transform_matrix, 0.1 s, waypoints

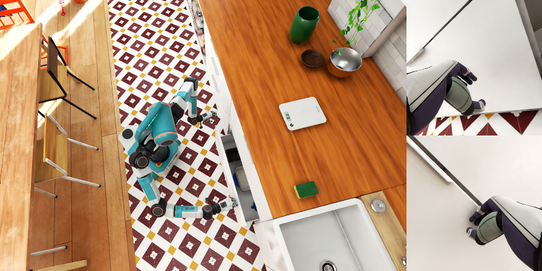R 755 -61 321, 36 42 -83, 45 71 55, 14, tips 15 34 122, 21 62 122, 4 63 123, -12 63 120, -28 65 108. L 272 499 177, 38 37 -85, -32 -80 -50, 50, tips 15 -15 122, 21 -80 123, 4 -80 123, -12 -80 120, -28 -82 106. Camera 762 -305 2014, -24 31 -92, 85 52 -5
right matrix: -0.818 0.450 0.357 0.755 0.571 0.706 0.419 -0.061 -0.063 0.547 -0.835 0.321; gripper: 0.014; thumb: 0.015 0.034 0.122; index: 0.021 0.062 0.122; middle: 0.004 0.063 0.123; ring: -0.012 0.063 0.120; little: -0.028 0.065 0.108
left matrix: 0.868 -0.320 0.380 0.272 -0.461 -0.805 0.374 0.499 0.186 -0.500 -0.846 0.177; gripper: 0.050; thumb: 0.015 -0.015 0.122; index: 0.021 -0.080 0.123; middle: 0.004 -0.080 0.123; ring: -0.012 -0.080 0.120; little: -0.028 -0.082 0.106

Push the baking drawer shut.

right matrix: -0.816 0.448 0.365 0.791 0.574 0.704 0.419 -0.023 -0.069 0.552 -0.831 0.322; gripper: 0.016; thumb: 0.015 0.033 0.122; index: 0.022 0.063 0.122; middle: 0.003 0.067 0.124; ring: -0.012 0.065 0.120; little: -0.028 0.066 0.108
left matrix: 0.872 -0.313 0.375 0.271 -0.451 -0.811 0.373 0.499 0.187 -0.495 -0.848 0.177
